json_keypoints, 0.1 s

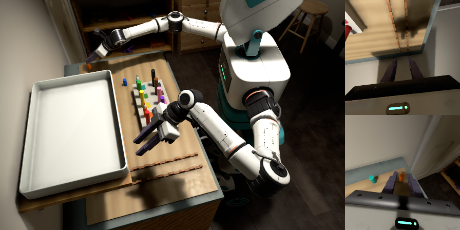R 807 -331 82, 73 -23 -65, -30 -95 0, 39. L 496 329 202, 66 15 -73, -22 98 0, 39. Base. Camera 403 792 929, -3 -64 -77, -100 4 0
{"right": {"points": [719.4, -303.1, 159.6, 815.7, -302.8, 82.3, 798.0, -358.6, 82.1]}, "left": {"points": [416.4, 311.1, 290.0, 489.6, 358.2, 202.2, 502.6, 300.4, 202.0]}, "base": [0.0, 0.0, 0.000]}

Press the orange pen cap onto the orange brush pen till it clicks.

{"right": {"points": [719.3, -303.0, 159.6, 815.7, -302.6, 82.4, 798.0, -358.4, 82.2]}, "left": {"points": [416.3, 311.1, 290.0, 489.5, 358.2, 202.2, 502.4, 300.4, 202.0]}}
